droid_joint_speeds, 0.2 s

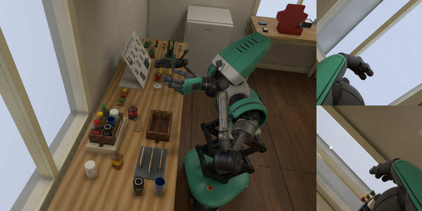R joints 0 24 38 135 -75 46 -145, 437 -262 263, 31 94 10, 89 -33 31, 96, tips 15 -12 123, 21 106 124, 4 106 125, -13 107 122, -28 104 102. L joints 88 54 -20 132 45 -86 131, 486 179 492, 73 -68 -3, -69 -73 -4, 65, tips 15 -6 124, 24 -85 125, 6 -87 125, -10 -41 66, -22 -39 59. Torso joints 177. Base. Camera 662 1021 1061, -11 -75 -66, -99 11 5

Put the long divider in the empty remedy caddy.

[0.00, 0.00, 0.00, 0.00, 0.00, 0.00, 0.00, 0.00, 0.000, 0.000, 0.000, 0.000, 0.000, 0.000, 0.000, 0.000, 0.000, 0.000, 0.000, 0.000, 0.000, 0.000, 0.000, 0.00, 0.00, 0.00, 0.00, 0.00, 0.00, 0.00, 0.55, 0.000, -0.035, 0.000, 0.000, 0.038, -0.001, 0.000, 0.036, 0.000, 0.000, 0.000, 0.000, 0.000, 0.000, 0.000, 0.000, 0.000, 0.000, 0.00]
